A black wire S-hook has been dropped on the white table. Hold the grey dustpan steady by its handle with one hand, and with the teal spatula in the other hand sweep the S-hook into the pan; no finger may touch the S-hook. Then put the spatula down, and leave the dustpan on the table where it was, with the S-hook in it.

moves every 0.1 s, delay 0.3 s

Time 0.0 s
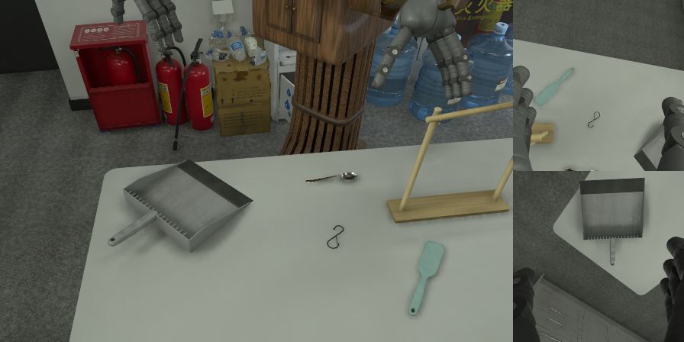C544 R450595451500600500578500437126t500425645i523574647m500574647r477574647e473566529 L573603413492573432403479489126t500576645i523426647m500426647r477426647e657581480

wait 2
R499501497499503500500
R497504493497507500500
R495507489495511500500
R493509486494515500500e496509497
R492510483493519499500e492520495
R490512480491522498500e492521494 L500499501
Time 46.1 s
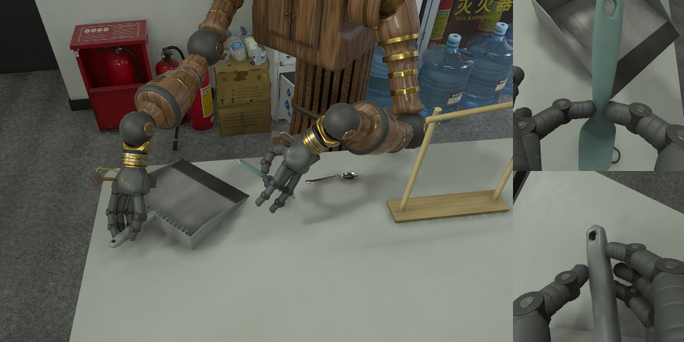C544 R431695408491572431430545555023t500482645i523516646m500523646r477516646e469646528 L507683439429570502491488599007t500515629i523422645m500490631r477422645e606685485

L499500511500519501500
L502499511500519501500
L504498511500518501500
R501499501 L504499511501517501500
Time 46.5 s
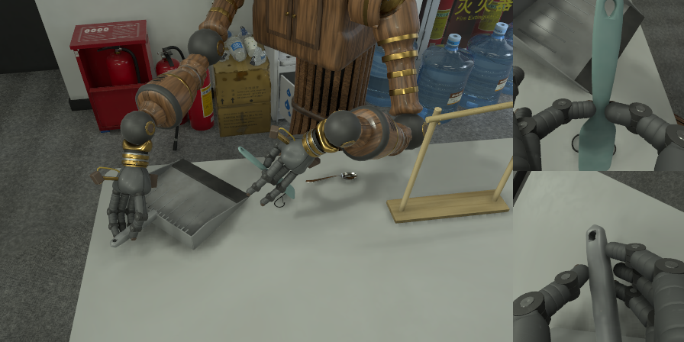C544 R431695408491572431430545555023t500482645i523516646m500523646r477516646e469646528 L507683445430569522519489598007t500515629i523422645m500490631r477422645e603684483

R501499500 L505499509501516501500
L504500507500512500500
L502499504500507500500
L501500502500503500500
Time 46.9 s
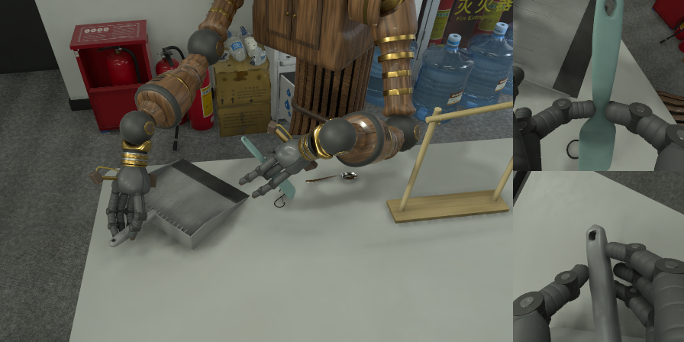C544 R431694408491572431430545555023t500482645i523516646m500523646r477516646e469646528 L508682450438567540545489588007t500515629i523422645m500490631r477422645e597684481

hold
hold
hold
L499500499499499500500
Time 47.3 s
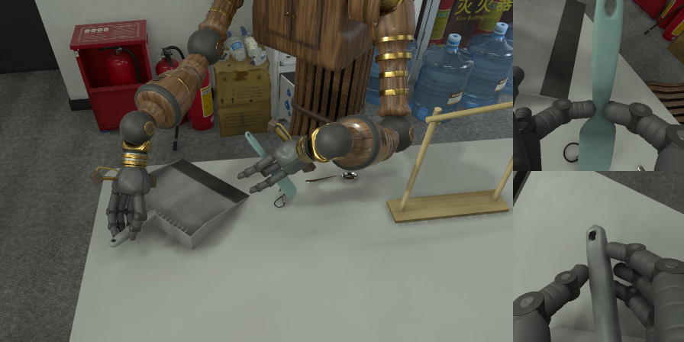C544 R431695408491572431430545555023t500482645i523516646m500523646r477516646e469646528 L509682452443567548556489582007t500515629i523422645m500490631r477422645e594684480

L499501496499496501500
R500499501 L497503493498494502500
R501499500 L497505491498492502500
L497507492499493502500
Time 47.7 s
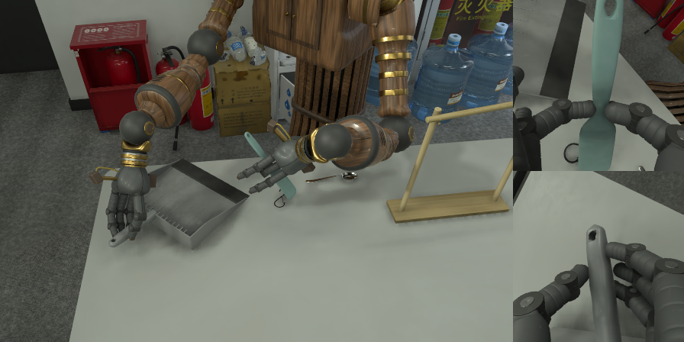C544 R431695408491572431430545556023t500482645i523516646m500523646r477516646e469646528 L509683452443567547556489582007t500515629i523422645m500490631r477422645e594684480

R501499500 L498507495499495502500
R500499500 L497506500499497501500
L496504503500497501500
L493501504500496501500
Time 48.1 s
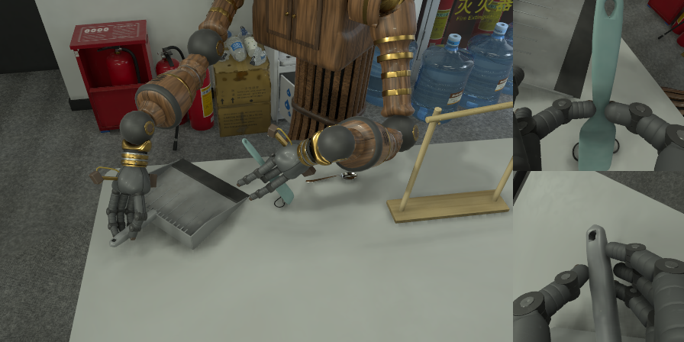C544 R431695408491572431430545555023t500482645i523516646m500523646r477516646e469646528 L508685448437566540548493588007t500515629i523422645m500490631r477422645e597684481

R499499502 L491499506500495501500
L490498508501494502500
R500499501 L489498509501494502500
L487498510501495502500
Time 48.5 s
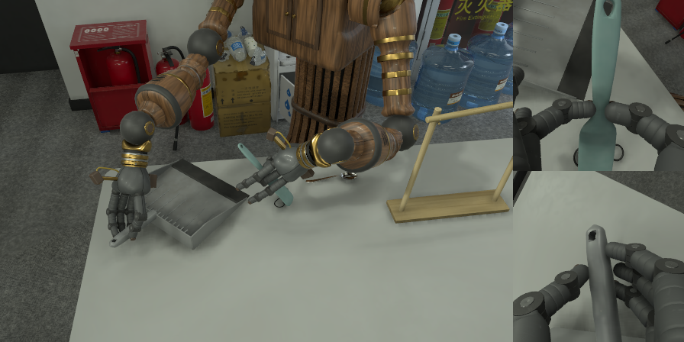C544 R431695408491572431430545555023t500482645i523516646m500523646r477516646e469646528 L506687449434565536543494590007t500515629i523422645m500490631r477422645e598686484

L486498511501496503500
R500499500 L486497512501498505500
L486497512501499505500
L487496511501497506500
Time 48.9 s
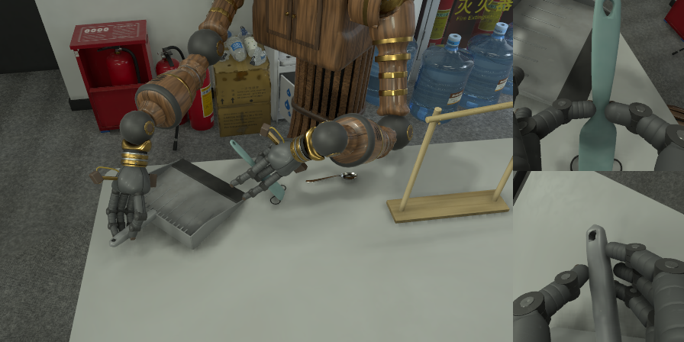C544 R431695408491572431430545555023t500482645i523516646m500523646r477516646e469646528 L501686452429563531535494593007t500515629i523422645m500490631r477422645e595689488

L488496509501496506500
L491498506501496504500
R501498501 L495498504501496503500
L498498502
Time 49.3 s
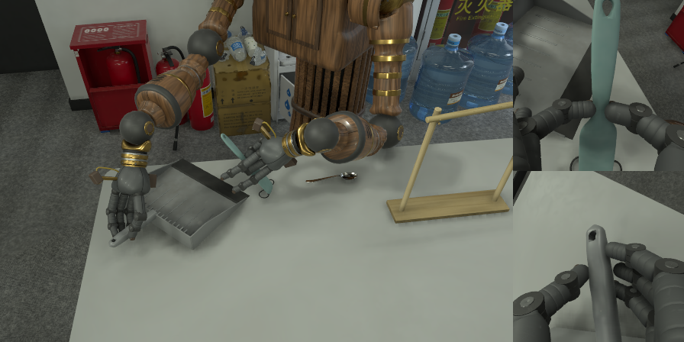C544 R431695408491572431430545555023t500482645i523516646m500523646r477516646e469646528 L494685457424557529532495594007t500515629i523422645m500490631r477422645e591692494

R498500501 L498499500
hold
hold
L500499502500497501500
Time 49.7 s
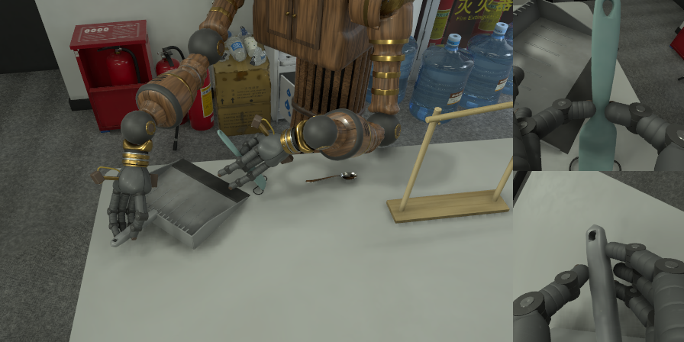C544 R432694408491572431430545555023t500482645i523516646m500523646r477516646e469646528 L492684458420554526528495596007t500515629i523422645m500490631r477422645e591694498

L499499502499494502500
R500499500 L497499503499490502500
L494498503499486503500
R500498502 L493498502500484504500
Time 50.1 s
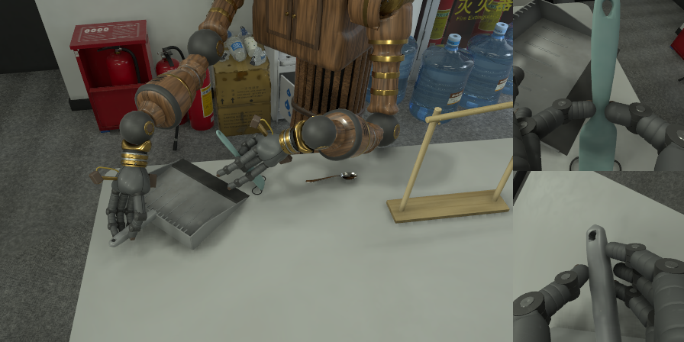C544 R431695408491572431430545555023t500482645i523516646m500523646r477516646e469646528 L491684458419553525526495596007t500515629i523422645m500490631r477422645e591694498

R502498501 L493497499500483505500
L492497496500483505500
R501500498 L492498493499483504500
R501499499 L491498492499483505500
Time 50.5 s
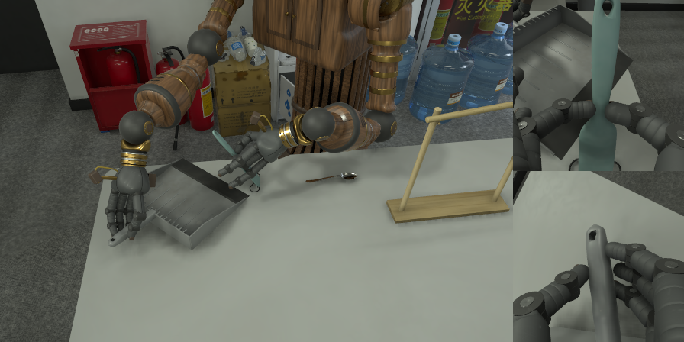C544 R431694409491572431430545556023t500482645i523516646m500523646r477516646e469646528 L488684459414550509508497600007t500515629i523422645m500490631r477422645e591697507

L490497491498485505500
L490498490498487505500
L489498490498489505500
R499499501 L488498491499493504500
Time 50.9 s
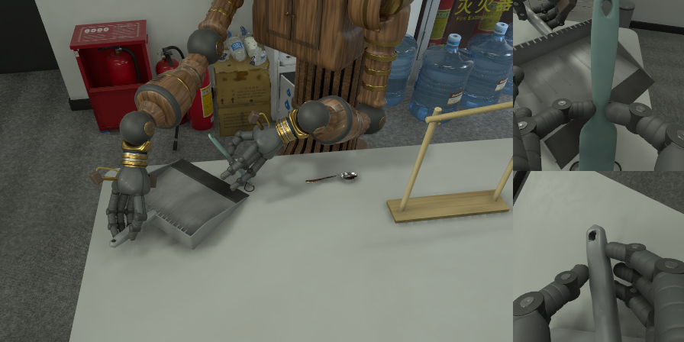C544 R431695408491572431430545555023t500482645i523516646m500523646r477516646e469645528 L485683455411544486483497598007t500515629i523422645m500490631r477422645e585700520

L488498491499496503500
L488498490498497503500
L488497490
L488497491499500502500
